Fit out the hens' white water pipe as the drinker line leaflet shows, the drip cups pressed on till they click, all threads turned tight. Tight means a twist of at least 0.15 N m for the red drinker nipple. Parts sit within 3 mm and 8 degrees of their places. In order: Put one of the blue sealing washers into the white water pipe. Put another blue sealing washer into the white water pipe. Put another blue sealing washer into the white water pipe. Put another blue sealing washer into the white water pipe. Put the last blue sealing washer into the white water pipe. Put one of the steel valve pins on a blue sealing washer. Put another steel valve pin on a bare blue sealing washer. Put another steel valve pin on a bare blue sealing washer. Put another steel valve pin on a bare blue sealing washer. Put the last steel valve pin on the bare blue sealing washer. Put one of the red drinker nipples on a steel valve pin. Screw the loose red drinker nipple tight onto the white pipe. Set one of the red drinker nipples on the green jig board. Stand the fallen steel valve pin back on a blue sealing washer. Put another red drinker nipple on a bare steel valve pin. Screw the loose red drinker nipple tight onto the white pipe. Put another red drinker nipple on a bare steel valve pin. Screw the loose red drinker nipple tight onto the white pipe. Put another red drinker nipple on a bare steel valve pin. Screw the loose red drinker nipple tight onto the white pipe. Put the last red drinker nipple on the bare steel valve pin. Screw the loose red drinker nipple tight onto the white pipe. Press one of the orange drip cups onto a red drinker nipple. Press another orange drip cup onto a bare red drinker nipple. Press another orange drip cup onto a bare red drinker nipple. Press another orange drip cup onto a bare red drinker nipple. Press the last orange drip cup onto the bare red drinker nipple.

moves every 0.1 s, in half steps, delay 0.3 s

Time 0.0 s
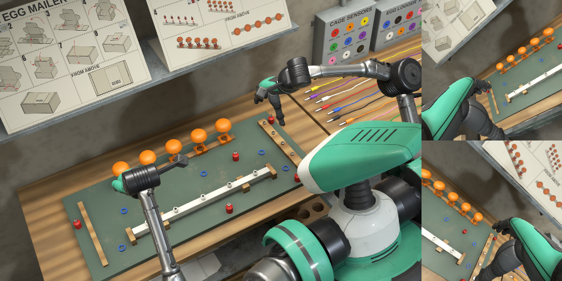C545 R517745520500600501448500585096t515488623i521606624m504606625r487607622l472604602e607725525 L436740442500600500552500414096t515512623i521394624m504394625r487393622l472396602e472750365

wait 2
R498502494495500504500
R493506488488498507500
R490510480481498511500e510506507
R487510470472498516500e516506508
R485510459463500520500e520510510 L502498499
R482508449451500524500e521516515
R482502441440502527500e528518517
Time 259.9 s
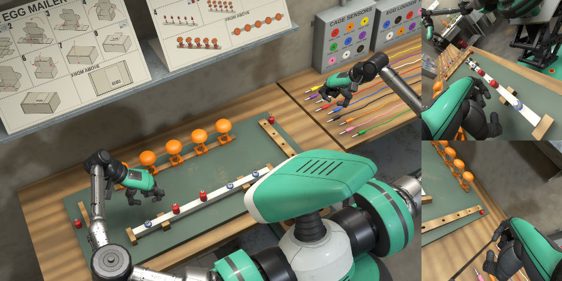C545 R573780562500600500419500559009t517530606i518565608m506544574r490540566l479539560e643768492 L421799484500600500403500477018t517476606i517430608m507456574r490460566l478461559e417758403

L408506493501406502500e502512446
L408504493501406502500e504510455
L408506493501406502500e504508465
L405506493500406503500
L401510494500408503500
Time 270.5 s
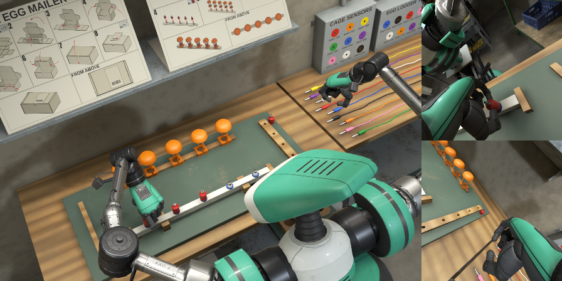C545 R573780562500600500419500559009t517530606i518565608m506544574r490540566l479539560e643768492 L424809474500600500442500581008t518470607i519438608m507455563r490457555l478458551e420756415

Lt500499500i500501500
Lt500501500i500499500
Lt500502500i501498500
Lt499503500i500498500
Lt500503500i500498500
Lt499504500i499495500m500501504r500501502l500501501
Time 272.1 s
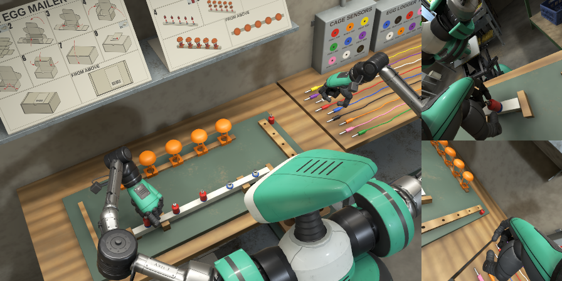C545 R573780563500600500419500559009t517530606i518565608m506544574r490540566l479539560e643768493 L424808474500600500423500564016t517475607i517432608m507456573r490461564l478460556e419756412

L496500498502380499500
L498498497503380500500
L498500497503380500500
L498500497503380500500
L498500497503386500500
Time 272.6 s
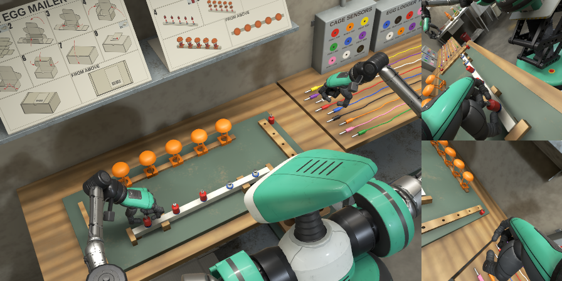C545 R573780562500600500419500559009t517530606i518565608m506544574r490540566l479539560e643768492 L423808474500600499406499466016t517475607i517432608m507456574r490460566l479461559e416760389

L500498497501388502500
L500498497501390502500
L500498497501390502500
L500498497503388500500
L502498499501386502500
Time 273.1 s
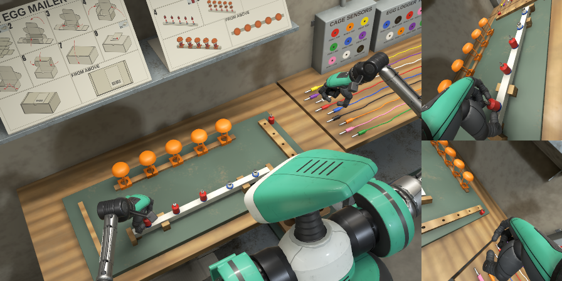C545 R573780562500600500419500559009t517530606i518565608m506544574r490540566l479539560e643768492 L423808473500600499480499402016t517475607i517432608m507456574r490460566l479461560e420770368

L503498500501382502500e481454569
L503498500501380502500
Re502498499 L503498500500380500500e488430611
L504502499500380500500e499424620
L503498500498378501500
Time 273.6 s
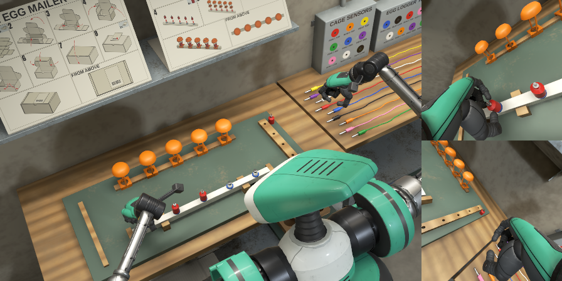C545 R573780562500600500419500559009t517530606i518565608m506544574r490540566l479539560e643768492 L423808473501600500571499430016t517475607i517432608m507456574r490460566l479461560e418767372

L504498499496378501500e517452617
L506500498496380498500e525452601
L504500499497382500500e532448583
L503500500497396500500e528464564
L503506500497418500500e520482547
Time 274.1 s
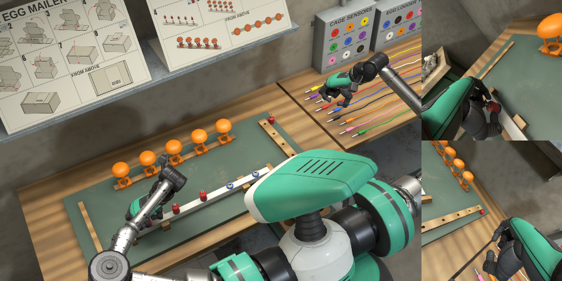C545 R573780563500600500419500559009t517530606i518565608m506544574r490540566l479539560e643768493 L423808473500600501596499529016t517475607i517432608m507456574r490460566l479461560e418752400

L502506499500452500500
L500502500500480500500
hold
hold
Lt500498500i500503500
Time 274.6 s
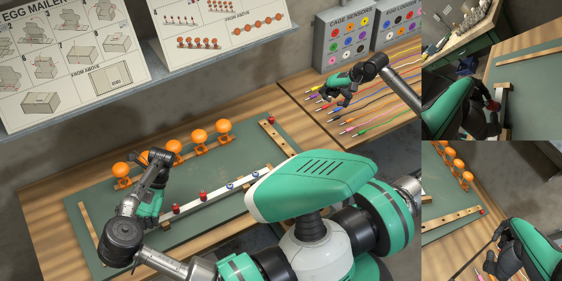C545 R573780563500600500419500559009t517530606i518565608m506544574r490540566l479539560e643768492 L424809473500600500546500589016t517475607i517432608m507456574r490460566l479461560e424745415

Lt501495500i501505500
Li501506500
Li501506500
Lt500498500i500500499
Lt500499498i501504497r500500499
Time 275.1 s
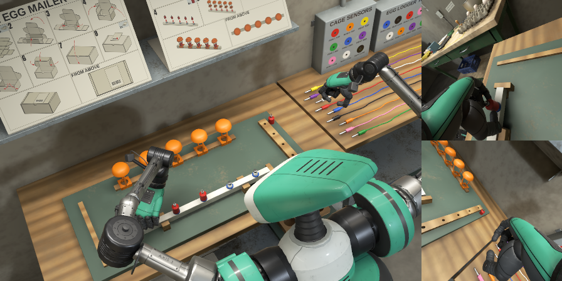C545 R573780562500600500419500559009t517530606i518565608m506544574r490540566l479539560e643768492 L424809473500600500544500590011t517472607i518435608m507456574r490460566l479461560e424745415

Lt500494496i501508495m500500497r500500497l500500498
Lt501490495i502513494l501500497
L500498500500504500500i502511495m500500497r500500497
L500498500500526500500t501489495i502513494m500500497r500500497l501499497
L500500500500554500500m500500497r500500497e496494478
L500502500500584500500m500500497r500500497l500500498
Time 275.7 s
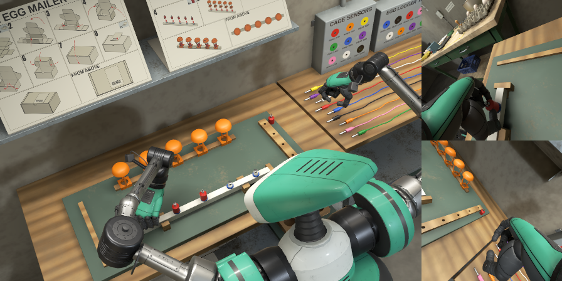C545 R573780562500600500419500559009t517530606i518565608m506544574r490540566l479539560e643768492 L424809473500600500545500590008t518470606i518438607m507456571r490460563l479461557e424745415

L497500500500604500500m500500497r500500497l500500498e486498438
L497502500500616500500
L497502500500618500500m500500497r500499498l500499498e473546403
L497502500498618501500e471578390
L496502501498618501500m500500497r499499498l500499498
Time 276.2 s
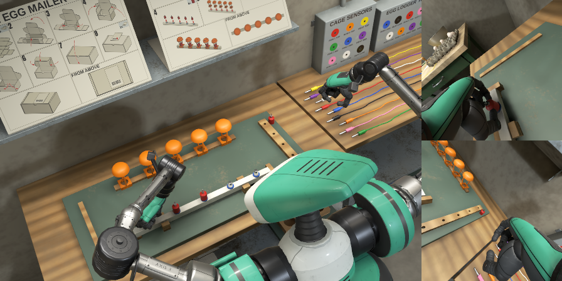C545 R573780562500600500419500559009t517530606i518565608m506544574r490540566l479539560e643768493 L424809473500600500590500544008t518470606i518438608m507456567r491460559l479460554e422744407

L496504501497618500500
L494504499499618498500
L496504498499618498500m500499499r500498499l500499499
L497506500499616498500
L498506501499612498500
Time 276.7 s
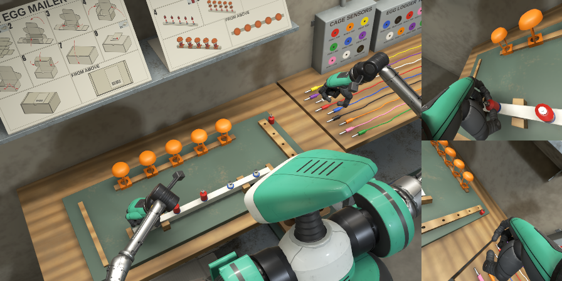C545 R573780562500600500419500559009t517530606i518565608m506544574r490540566l479539560e643769493 L424809473500600499583499444008t518470606i518437608m507456563r490459557l479459551e417760380

L498506501499610498500
L500506500500610497500
L500506500499610496500
L500504500498610497500
L500504500498614497500e482458573
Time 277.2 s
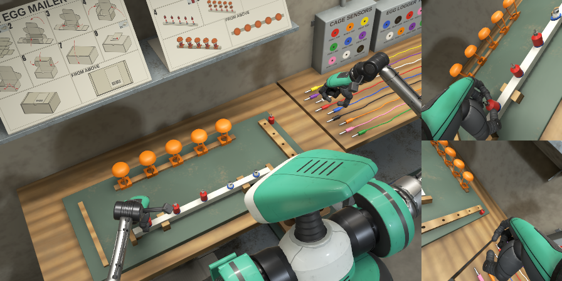C545 R573780562500600500419500559009t517530606i518565608m506544574r490540566l479539560e643769493 L423809474499600500497499400008t519470606i518438608m507455562r490457556l478458551e420772366

L503504500498618497500
L503504500499620498500e489456606
L503504500499622498500
L503502500496620498500e502472613
L503502500496620498500
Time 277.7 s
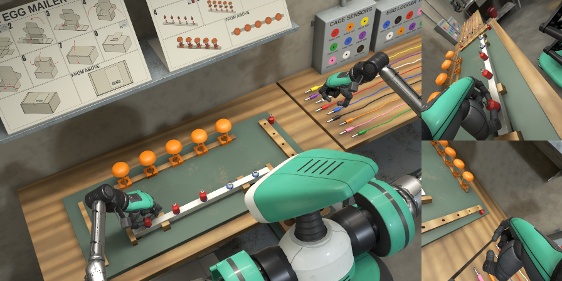C545 R573780562500600500419500559009t517530606i518565608m506544574r490540566l479539560e643768492 L423809474499600501414499449008t519470606i518438608m507455562r490457556l478458551e417764380

L503502500497620500500e517476600
L502502499497612500500
L502500499496592501500e518484559
L502500499496564501500
L500500500497532500500
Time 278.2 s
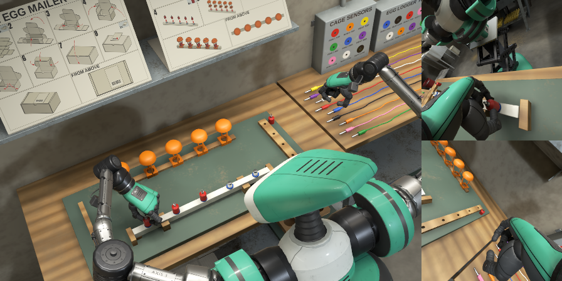C545 R573780563500600500419500559009t517530606i518565608m506544574r490540566l479539560e643769493 L424809474500600502413499550008t519470606i518438608m507455562r490457556l478458551e418757406

hold
L500500500500502500500
Lt499489495
hold
Lt499494497i501508497
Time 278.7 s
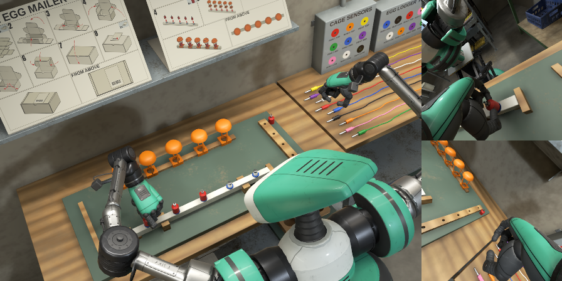C545 R573780562500600500419500559009t517530606i518565608m506544574r490540566l479539560e643769493 L424809474500600500439500579008t519470606i518438608m507455562r490457556l478458551e420755415

Lt500499500i500501500
Lt500501500i500499500
Lt501502500i500498500
Lt500503500i500498499
Lt500503500i500498499
Lt499504500i499496500
Lt499502500m500501503r500501502l500501502
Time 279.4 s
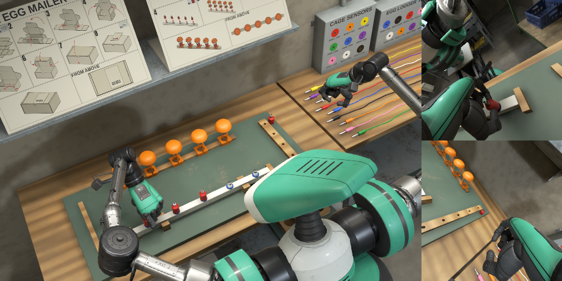C545 R573780562500600500419500559009t517530606i518565608m506544574r490540566l479539560e643769493 L424809474500600500439500579010t519471607i518436608m507455562r490457556l478458551e420755415

Lm500502507r500501504l500501503
Lt499500500m500501508r500503505l501502506
L500498500500488500500m500501507r500501506l500501504
L500492500500460500500m499500505e495496484
L500492500500430500500r500499503l500500502e488498464
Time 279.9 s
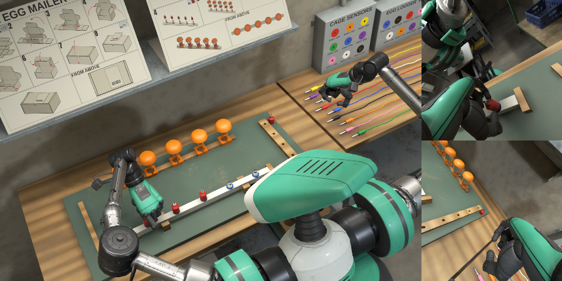C545 R573780562500600500419500559009t517530606i518565608m506544574r490540566l479539560e643769493 L424809474500600500439500579016t518475607i517432608m507456565r490458558l478459552e420755415

L498494501501404502500m500499502r500500502e484506445
L497500500500388500500r500500502
Re500500500 L494498499502382499500m500500501l501500502e486514404
L496500498503380500500
L498498497503380500500
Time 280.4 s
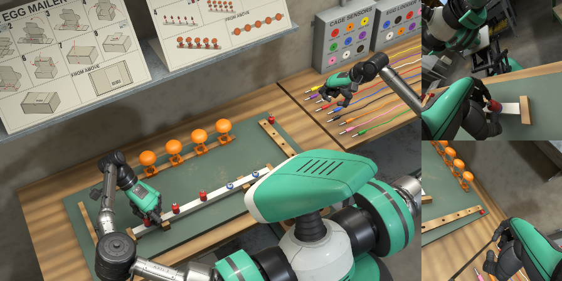C545 R573780562500600499419500559009t517530606i518565608m506544574r490540566l479539560e643768492 L424808474499600500411500545016t517475607i517431608m506457573r490459564l478460557e418755409

L498498497503380500500l500501501
L498500497503380500500
L498500497503382500500
L499498498503388500500
L499498498503390500500
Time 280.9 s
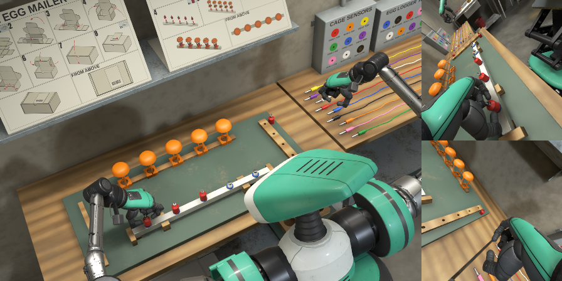C545 R573780562500600499419500559009t517530606i518565608m506544574r490540566l479539560e643768492 L423808474499600499417499445016t517475607i517431608m506457574r490459566l479461559e417762383

L500498497503390500500
L500498497501390502500
L502498499501390502500
L502498499501388502500
Re500502500 L502498499501384502500e483448568
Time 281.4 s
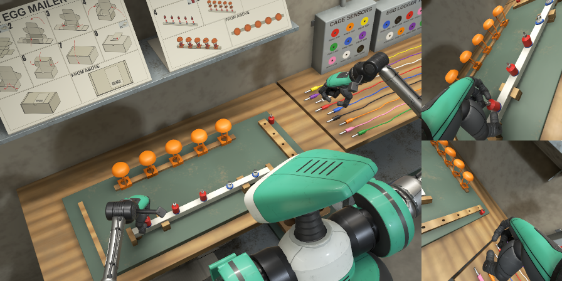C545 R573780562500600500419500559009t517530606i518565608m506544574r490540566l479539560e643768493 L423808473500600500502500400016t517475607i517431608m506457574r490459566l479461560e421771366

L503498500500380500500
L503498500500380500500
L504502499498380501500e499428620
L504500499498380501500
L503496498498380501500e518450611
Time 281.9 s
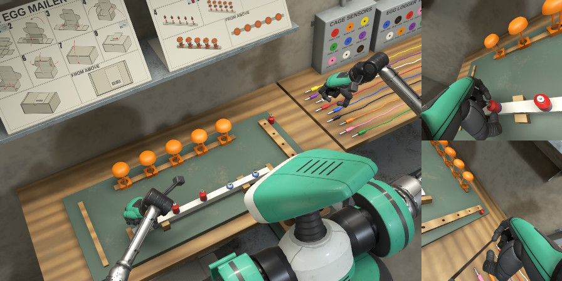C545 R573780562500600500419500559009t517530606i518565608m506544574r490540566l479539560e643769493 L423808473501600501585500447016t517475607i517431608m506457574r490459566l479461560e417763378

L506500498497380500500e524458599
L504500499497382500500e530458587
L503502500497398500500e528468569
L503504500499420498500e522478546
L502506499499452498500
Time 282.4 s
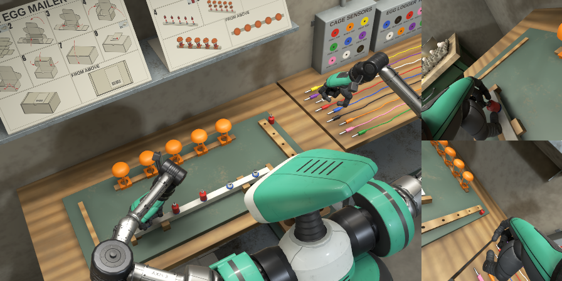C545 R573780562500600500419500559009t517530606i518565608m506544574r490540566l479539560e642769493 L424808473500600501588499548016t517475607i517431608m506457574r490459566l479461560e420749405

L500502500500480500500
hold
hold
Lt500497500i500502500
Lt500495500i501505500
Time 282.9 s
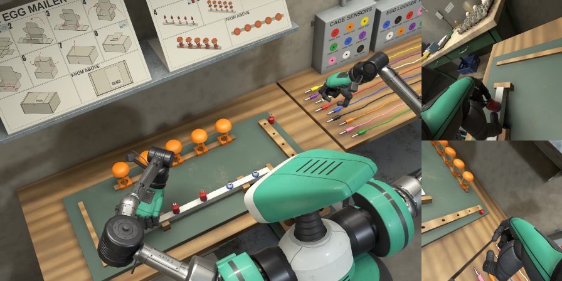C545 R573780562500600500419500559009t517530606i518565608m506544574r490540566l479539560e642769493 L424809473500600500545500589016t517475607i517431608m506457574r490459566l479461560e424745415

Li501505500
Lt500497500i501505500
Li500501500
Lt500501500
Lt500499498i500505497m500500499l500500499
Lt501494496i502510495m500500497r500500497l501500497
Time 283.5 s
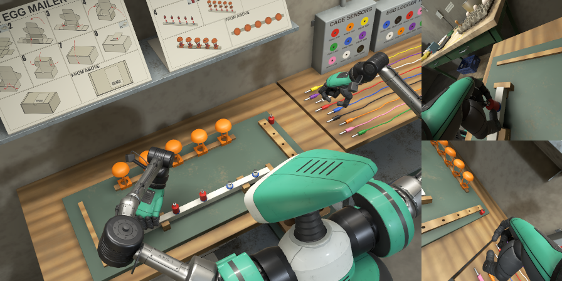C545 R573780562500600500419500559009t517530606i518565608m506544574r490540566l479539560e642769493 L424810473500600500545500589009t517470607i518436608m506457574r490459566l479461560e424745415

L500498500500504500500t501490495i502513494
L500498500500526500500i502511495m500500497r500500497l501499497
L501500502500554500500t501488496i502512495m500500497r500500497l501499497e497492480
L500500500500584500500t501488495m500500497
L497500500500606500500m500500497r500500497l500500498
L497502500499616498500i503513494m500500497r500500497l500500498
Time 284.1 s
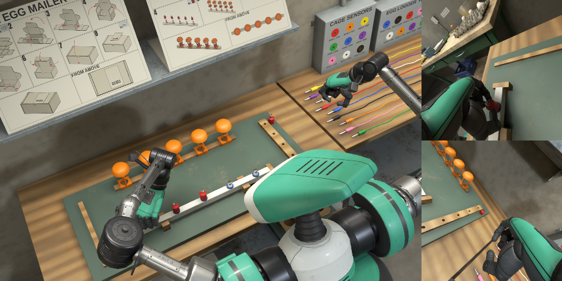C545 R573780562500600500419500559009t517530606i518565608m506544574r490540566l479539560e642769493 L424810473500600500555500583008t518470606i518438607m506457571r490459562l479461556e424745414

L497502500499618498500e472548401
L496502501498618501500m500500497r500499497l500499498
L496504501498620501500e483588386
L496504501498620501500
L496504501499618498500m500499498r499499499l500499499
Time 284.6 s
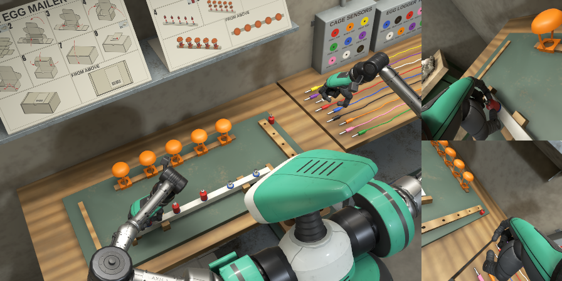C545 R573780562500600500419500559009t517530606i518565608m506544574r490540566l479539560e642769493 L424809473501600500600499503007t518469606i520437608m506457566r490460558l479460553e419748397

L496504501499616498500
L496506501499616498500
L498506501500614500500
L498506501499610498500
L500506503498610497500
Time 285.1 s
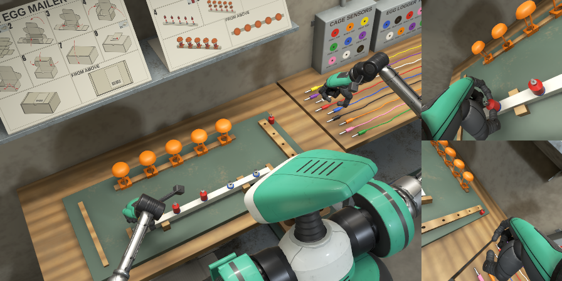C545 R573780562500600500419500559009t517530606i518565608m506544574r490540566l479539560e642769493 L423809473500600499552499415008t518469606i520437608m506456563r490458556l478459551e419768371

L501506502498610497500
L501504502499612496500e483466555
L501504502498616497500
Re502498499 L501504502499618498500e485452594
L504504502499620498500
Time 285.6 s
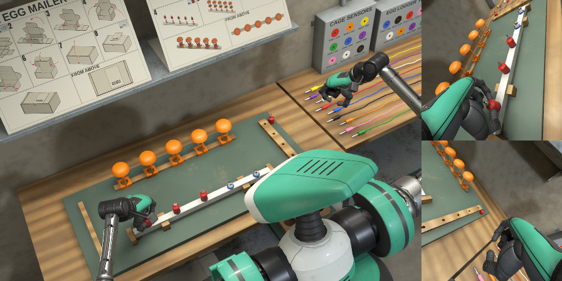C545 R573780562500600500419500559009t517530606i518565608m506544574r490540566l479539560e643769493 L423809474499600500458499409008t518469606i520437608m506456563r490458556l478459551e419770369

L504502502496620498500
L503502500496620498500e502474613
L503502500496620498500
L504502499497620500500e518474599
L503500500497612500500
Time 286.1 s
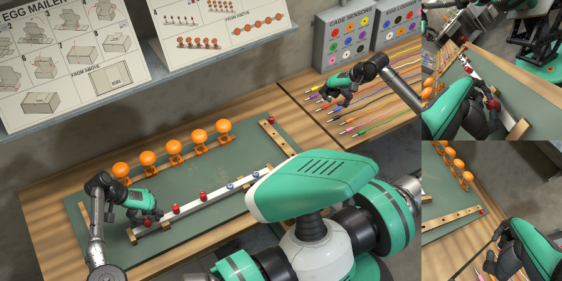C545 R573780562500600500419500559009t517530606i518565608m506544574r490540566l479539560e643768492 L423809474499600501400499490008t518469606i520437608m506456563r490458556l478459551e416760392

L502500499497594500500e518482559
L502500499497566500500
L500500500498532501500
L500500500498510501500
hold
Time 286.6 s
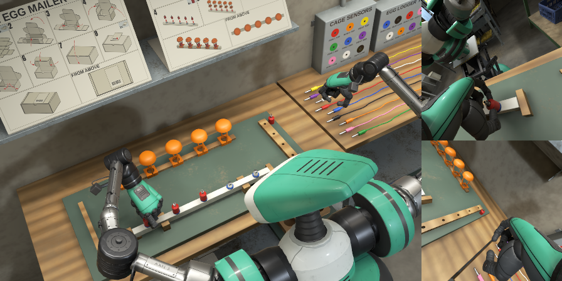C545 R573780562500600500419500559009t517530606i518565608m506544574r490540566l479539560e642769493 L424810474500600501434500575008t518469606i520437608m506456563r490458556l478459551e420755413

hold
Lt501494497i500508496
Lt500499500i500501500
Lt500501500i500499500
Lt500502500i500498500
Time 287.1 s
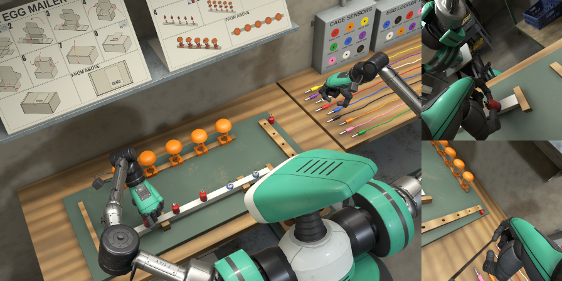C545 R573780562500600500419500559009t517530606i518565608m506544574r490540566l479539560e642769493 L424810474500600500441500580008t518469606i520437608m506456563r490458556l478459551e420754416

Lt500503500i500498500
Lt500503501i500498500
Lt499504500i499495500m500501504r500501502l500501502
Li498497499m500501507r500501506l500501503
Lm500501508r500501506
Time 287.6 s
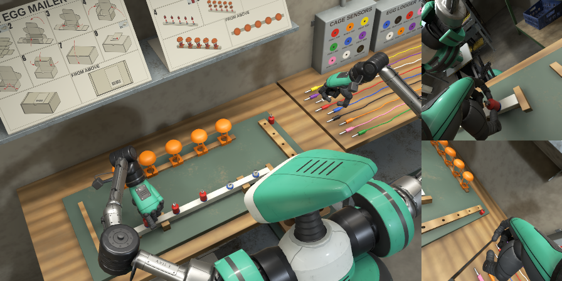C545 R573780562500600500419500559009t517530606i518565608m506544574r490540566l479539560e642769493 L424810474500600500440500580011t518472607i520435609m506456563r490458556l478459551e420754416

Lm500500506r500501503l501501505
L500498500500508500500m500500504r500500502
L499498498500524500500m500500503r500500502l501501504
L500498497500530500500r500500502l500500502
L502498499r500500502
